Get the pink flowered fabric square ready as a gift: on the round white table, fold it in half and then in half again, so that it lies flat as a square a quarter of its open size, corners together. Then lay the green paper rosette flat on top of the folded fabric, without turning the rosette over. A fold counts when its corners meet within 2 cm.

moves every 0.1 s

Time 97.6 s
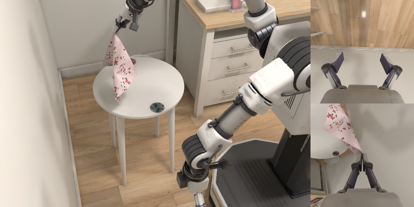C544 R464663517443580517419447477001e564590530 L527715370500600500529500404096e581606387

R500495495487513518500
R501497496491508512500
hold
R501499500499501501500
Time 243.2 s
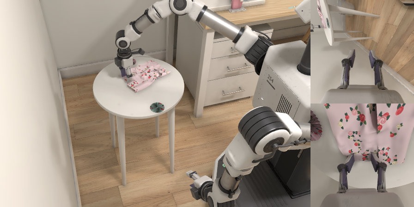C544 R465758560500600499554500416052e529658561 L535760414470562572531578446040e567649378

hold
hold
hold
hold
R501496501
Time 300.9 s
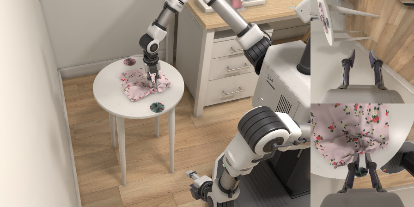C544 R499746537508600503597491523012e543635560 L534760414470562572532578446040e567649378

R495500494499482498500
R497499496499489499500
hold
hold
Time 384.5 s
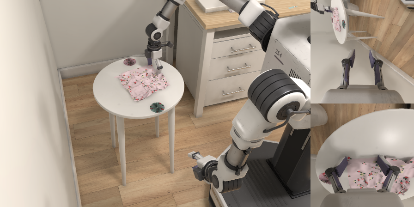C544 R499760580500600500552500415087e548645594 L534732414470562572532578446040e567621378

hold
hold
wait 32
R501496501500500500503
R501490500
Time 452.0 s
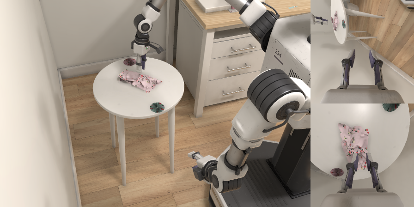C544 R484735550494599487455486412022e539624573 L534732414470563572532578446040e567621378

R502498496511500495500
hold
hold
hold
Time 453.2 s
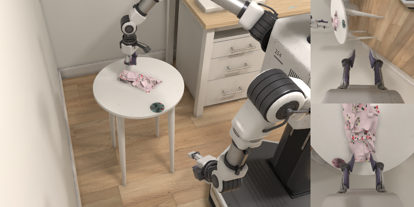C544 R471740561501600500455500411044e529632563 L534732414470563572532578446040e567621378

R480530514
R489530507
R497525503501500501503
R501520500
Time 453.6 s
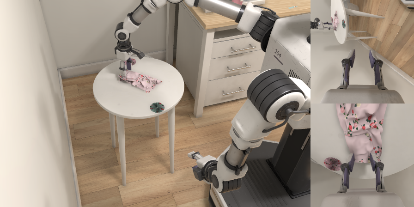C544 R465752565501600500455500411044e523644559 L534732414470563572532578446040e567621378

R501515500500500501500
R501514499
R501510500
hold
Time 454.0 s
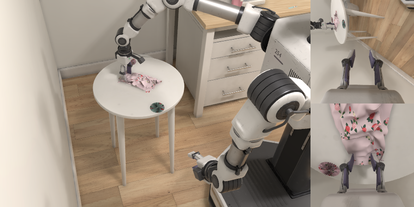C544 R465757565500600500455500411047e522648558 L534732414470562572532578446040e567621378

R502502500500500500497
R502502500500500500496
hold
R502502500
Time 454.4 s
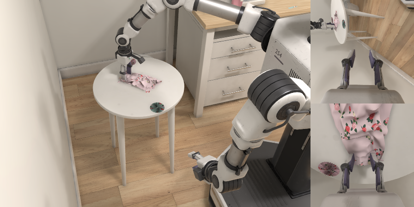C544 R465757565500600500455500411043e522648558 L534732414470562572532578446040e567621378

hold
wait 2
R502496500500500500505
R502489500500500500509
R501483500
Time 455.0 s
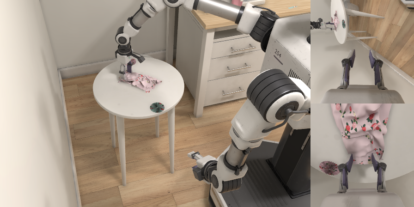C544 R465755565500600500455500411052e523647558 L534732414471563572532578446040e567621378

R501480500501500500506
R500478500
R498477501500500500511
R495475502
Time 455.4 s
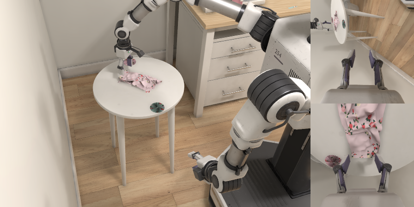C544 R464748565500600500455500411069e524642560 L534732414470562572532578446040e567621377

R491473504500500500511
R485475508
R480480511
R484489508
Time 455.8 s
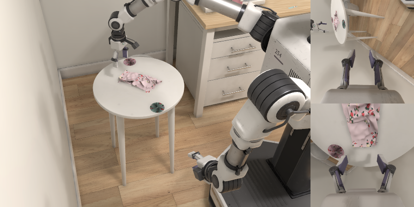C544 R458739568500600500455500411080e524641559 L534732414470562572532578446040e567621378

hold
hold
hold
R502498500
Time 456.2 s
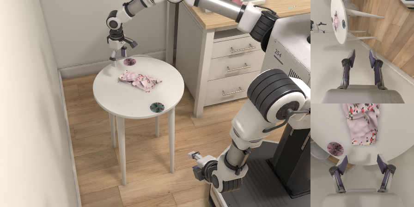C544 R456738569500600500455500411080e524643558 L534732414470562572532578446040e567621377

hold
hold
R501499500
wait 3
R516501493500500500485
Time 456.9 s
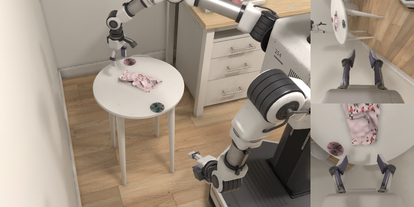C544 R456738569500600500455500411080e524643558 L534732414470562572532578446040e567621377

R531504485500500500469
R540507480
R539511480500500500470
R534516483
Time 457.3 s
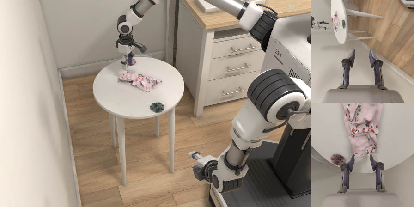C544 R469741563500600500455500411038e528634563 L535732414470562572531578446040e567621377

R529521486
R519522491
R511522495
R504519498
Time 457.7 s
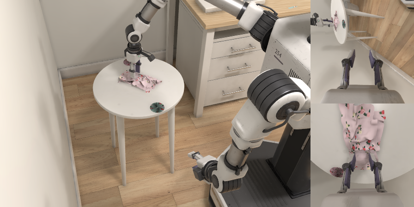C544 R477750559500600500455500411037e528636563 L534732414470562572532578446040e567621378

R502517499
R501514500
R502512500500500500506
R502506500
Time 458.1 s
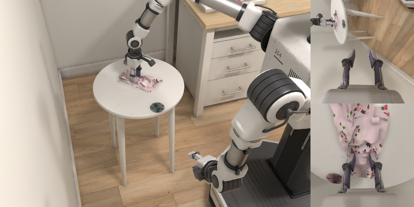C544 R477757559500600500455500411042e526640562 L534732414470562572532578446040e567621378

R501502499
hold
R501502500500500500506
hold
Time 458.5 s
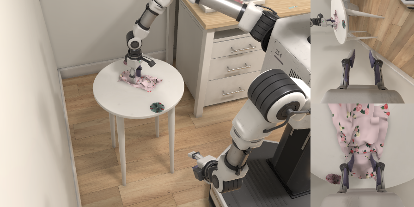C544 R477757559500600500455500411046e525640561 L535732414470562572531578446040e567621378

R502502500500500500507
hold
R501502500500500500507
hold
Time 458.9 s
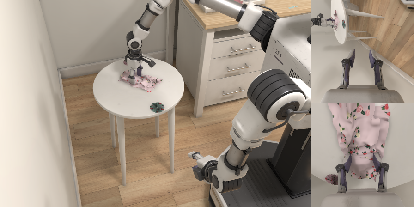C544 R477758559500600500455500411064e525641561 L534732414470562572532578446040e567621378

R501502500
hold
hold
hold
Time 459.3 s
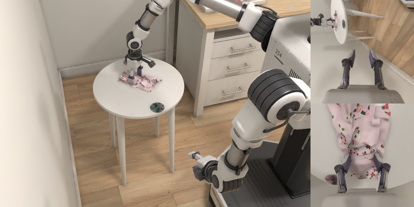C544 R477758559500600500455500411064e525641561 L535732414470562572531578446040e567621378

R502494500500500500503
R502486500
R501479500
R502476499
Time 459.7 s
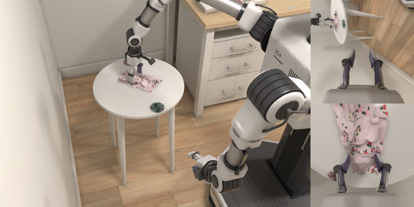C544 R477754559500600500455500411068e527638563 L534732414471562572532578446040e567621378

R503473498
R506470497
R514471494
R521476492500500500503
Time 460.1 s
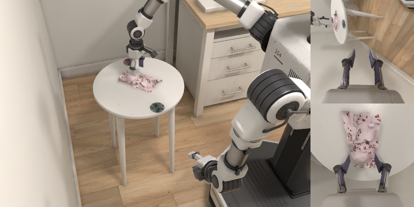C544 R480742557500600500455500411068e532630567 L534732414471562572532578446040e567621377

R517485493
R509493497
hold
hold
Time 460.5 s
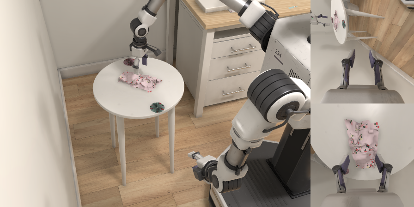C544 R483740556500600500455500411071e535627569 L534732414471562572532578446040e567621377

hold
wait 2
R503499497502508501500
R506499495504515502500
R508499493505519503500
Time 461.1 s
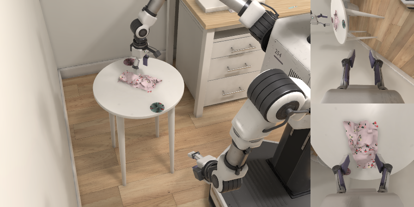C544 R484740556500600502449501414071e535626568 L534732414470562572532578446040e567621378

R508499493505519503500
R507499493505519503500
R507499494506519504500
R507499494506519504500
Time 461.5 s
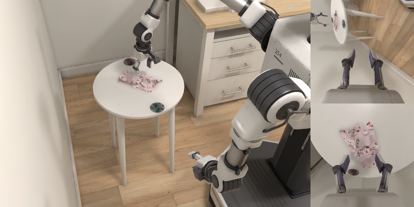C544 R486740553496599511426505433071e534624565 L534732414470562572532578446040e567621378

R508500494505519505500
R508500494505519505500
R507500494505519505500
R507500494505519506500
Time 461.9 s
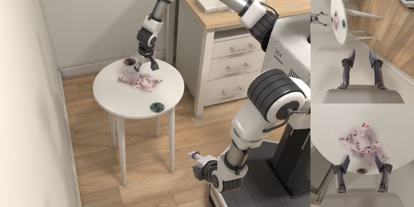C544 R489740551494598519411503454071e533622559 L534732414470562572532578446040e567621378

R507500494505519506500
R507500494505518506500
R506501494506518505500
R506502494507519503500
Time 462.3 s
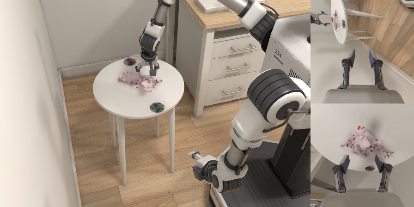C544 R491741549492596527403499475071e530621552 L534732414470562572532578446040e567621378

R506503495508519501500
R505503495508518500500
R505504495509518499503
R504504495510517498500
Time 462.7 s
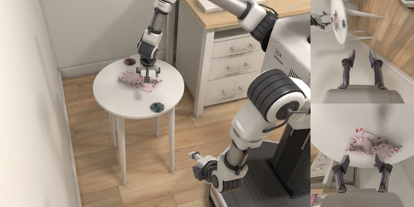C544 R493743547499592538400499500071e526623540 L534732414470562572532578446040e567621378

R504504495511516497505
R504505495511516497500
R504506495512516496500
R504506496513515496500
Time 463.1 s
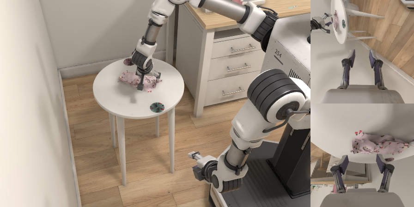C544 R494745545513585550403501523076e522629527 L534732414470562572532578446040e567621378

R503506496513514496504
R503506496514513496500
R503506497514512496500
R503504498509508497500
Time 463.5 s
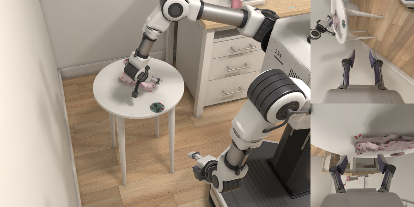C544 R495748543530572563410500543080e518641518 L534732414470562572532578446040e567621378

hold
R501499500
hold
hold
